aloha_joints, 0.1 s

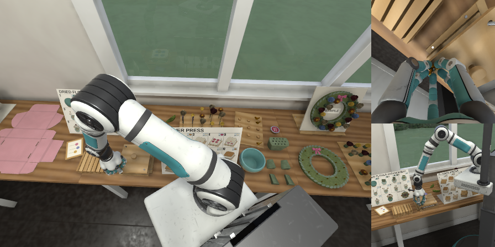R joints -37 48 106 0 26 168, 460 302 84, 0 0 -100, -65 -76 0, 20, tips 0 -18 146, 17 -6 147, 11 15 147, -11 14 147, -17 -6 147. Torso joints 807. Base. Camera 5 152 942, 49 -30 -82, -52 -86 0
[-0.645, 0.830, 1.859, 0.001, 0.452, 2.926, 0.13, 0.000, -0.018, 0.146, 0.017, -0.006, 0.147, 0.011, 0.015, 0.147, -0.011, 0.014, 0.147, -0.017, -0.006, 0.147, 0.807, 0.000, 0.000, 0.000]

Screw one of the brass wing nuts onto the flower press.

[-0.647, 0.791, 1.872, -0.001, 0.479, 2.693, 0.13, 0.000, -0.018, 0.146, 0.016, -0.002, 0.146, 0.011, 0.015, 0.147, -0.010, 0.014, 0.147, -0.017, -0.006, 0.147, 0.807, 0.000, 0.000, 0.000]
